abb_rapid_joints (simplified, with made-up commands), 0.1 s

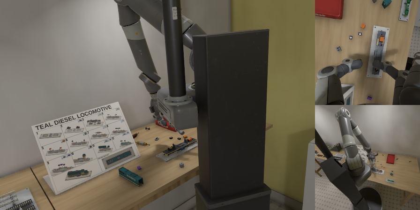R joints -62 42 -34 139 29 11 151, 378 83 127, 11 -28 -95, -87 -49 5, 25, tips 0 -25 158, 30 125 157, 0 23 160, -30 118 163. Torso joints 962. Base. Camera -765 371 596, 94 -20 -29, -23 -97 -9
MoveAbsJ [-62.0,41.9,-33.6,139.5,28.6,10.9,151.1], v10, fine, tool0;
g_MoveTo 24.7;
Set_thumb [0.0,-24.9,157.8];
Set_index [30.3,124.7,156.9];
Set_middle [0.0,23.2,160.2];
Set_ring [-30.3,118.0,162.9];
Set_torso [962.0];
Set_base [0.0,0.0,0.0];

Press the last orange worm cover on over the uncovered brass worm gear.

MoveAbsJ [-70.9,43.8,-43.9,137.7,25.9,14.7,152.5], v500, fine, tool0;
g_MoveTo 25.6;
Set_thumb [0.0,-25.2,157.9];
Set_index [30.3,124.6,156.9];
Set_middle [0.0,23.6,160.3];
Set_ring [-30.3,123.4,158.5];
